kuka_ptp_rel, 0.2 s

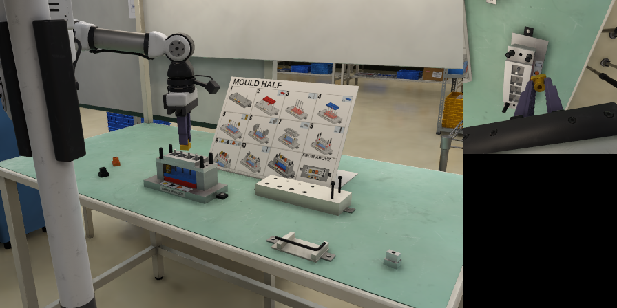R joints -57 103 90 126 79 82 8, 627 -43 160, 0 -1 -100, -97 -25 0, 17. Torso joints 662. Base. Camera -283 -599 452, 86 41 -30, 42 -91 -2

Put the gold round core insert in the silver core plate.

PTP_REL {A1 -2.32, A2 -1.67, A3 0.49, A4 -5.34, A5 1.16, A6 1.17, A7 18.81}
GRIP(7.7)
